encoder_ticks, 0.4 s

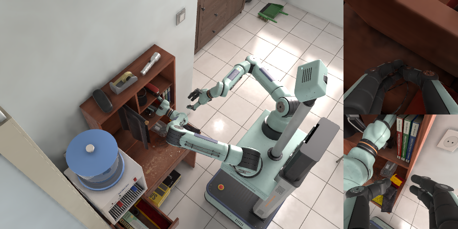R joints 32 86 82 127 83 -103 10, 600 27 941, 61 28 -74, 42 -91 0, 48, tips 0 -36 177, 15 35 178, -15 34 178. L joints 22 71 27 99 134 104 -130, 842 206 977, 97 14 20, 0 -82 57, 0, tips 0 4 175, 15 -3 177, -15 -3 178. Torso joints 512. Camera -78 971 2614, 36 -40 -84, -76 -65 -2
2410,3024,2980,3491,2994,878,2158,48,0,-36,177,15,35,178,-15,34,178,2294,2850,2350,3173,3573,3234,569,0,0,4,175,15,-3,177,-15,-3,178,512

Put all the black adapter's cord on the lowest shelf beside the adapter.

2409,3023,2981,3490,2996,878,2158,49,0,-36,177,15,36,178,-15,34,178,2388,2793,2408,3232,3742,3016,675,0,0,-17,164,15,12,168,-15,15,168,511
